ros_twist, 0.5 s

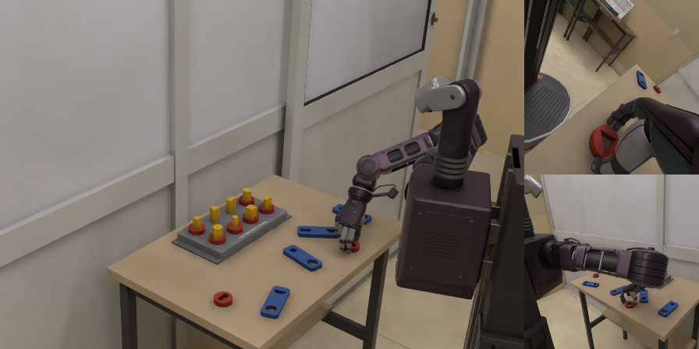R 249 -323 16, 0 0 -100, 28 96 0, 48, tips 13 9 105, 20 71 106, 5 69 106, -9 34 55, -18 32 50. Base. Camera 111 1399 1051, 20 -87 -44, -97 -24 5

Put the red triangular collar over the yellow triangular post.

twist: {linear: {x: 0.000, y: 0.000, z: -0.001}, angular: {x: 0.00, y: 0.00, z: 0.00}}
gripper: {position: 0.040}
thumb: {thumb_x: 0.000, thumb_y: -0.001, thumb_z: 0.000}
index: {index_x: 0.000, index_y: -0.017, index_z: 0.000}
middle: {middle_x: 0.000, middle_y: -0.005, middle_z: 0.000}
ring: {ring_x: 0.000, ring_y: 0.000, ring_z: 0.000}
little: {little_x: 0.000, little_y: 0.000, little_z: 0.000}
cmd_vel: {linear: {x: 0.000, y: 0.000}, angular: {z: 0.000}}
